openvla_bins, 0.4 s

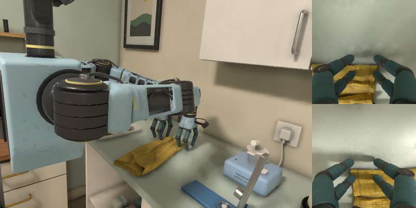R 136 178 904, -6 96 26, -62 17 -77, 36, tips 18 -26 131, 19 26 131, -19 26 131, -19 -26 131. L 26 149 987, -7 97 25, 61 -15 78, 36, tips 18 26 131, 19 -26 131, -19 -26 131, -19 26 131. Base. Camera 1288, 8 -97 -25

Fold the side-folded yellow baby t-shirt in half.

128 130 128 128 128 128 81 128 128 128 128 128 128 128 128 128 128 128 128 128 131 128 128 128 128 81 128 128 128 128 128 128 128 128 128 128 128 128 128 128 128
